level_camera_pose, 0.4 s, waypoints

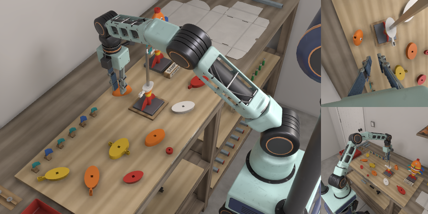R -156 977 1103, 4 100 6, 84 0 -54, 25. Base. Camera 1121, 0 70 71, 100 0 0
R461744526504600506584500446025 B500500500

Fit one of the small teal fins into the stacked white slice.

R437758525480593468585501447025
